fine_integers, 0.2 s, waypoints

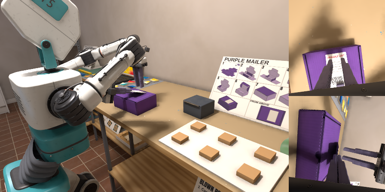R 455 15 119, 95 4 -30, 30 1 95, 0. L 541 18 132, 7 0 -100, 3 -100 0, 26. Base. Camera -133 -814 460, 60 72 -35, 74 -66 -8
45526,1477,11901,14088,14714,10768,22,54055,1790,13228,31370,548,1029,2587,0,0,0

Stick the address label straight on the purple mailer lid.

44874,1394,10209,14119,14753,10746,0,54037,1781,11084,31368,548,1015,2587,-4,-11,-3
